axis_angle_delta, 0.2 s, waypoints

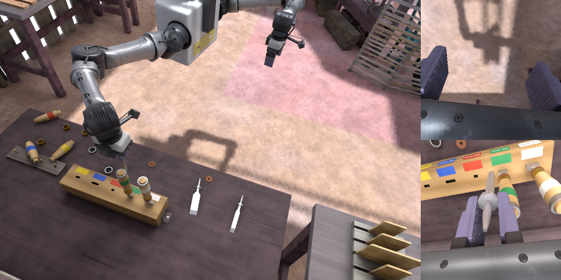R 233 -773 289, -1 7 -100, 99 16 0, 19. L 449 2 276, 0 0 -100, 0 -100 0, 94. Base. Camera 678 -1064 983, -26 56 -79, 87 49 6

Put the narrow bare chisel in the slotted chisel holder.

right position: -3.1 -4.2 -2.0; rotation: 0.97 0.16 0.19 5.2; gripper: 1.0
left position: 0.0 0.0 0.0
base: 0.0 0.0 0.0
